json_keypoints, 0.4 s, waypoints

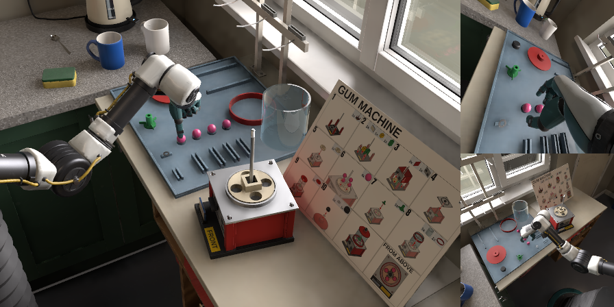R 637 -125 65, 1 -1 -100, 63 77 0, 32, tips 15 14 124, 15 79 125, 6 43 74, -10 40 66, -22 40 59. Base. Camera -37 -1048 969, 51 55 -66, 74 -68 0
{"arm": {"points": [636.2, -124.1, 184.5, 620.4, -144.9, 64.5, 653.6, -104.5, 64.5], "thumb": [15.3, 14.1, 124.1], "index": [14.8, 79.4, 125.2], "middle": [6.4, 43.3, 74.5], "ring": [-10.2, 40.5, 66.3], "little": [-21.7, 39.6, 59.2]}, "base": [0.0, 0.0, 0.000]}

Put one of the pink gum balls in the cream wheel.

{"arm": {"points": [635.9, -124.1, 180.5, 620.4, -144.3, 60.5, 652.9, -104.9, 60.5], "thumb": [15.3, 16.6, 124.1], "index": [14.9, 77.0, 125.2], "middle": [6.4, 43.2, 73.8], "ring": [-10.3, 40.6, 66.1], "little": [-21.7, 39.7, 59.0]}, "base": [0.1, 0.0, 0.000]}
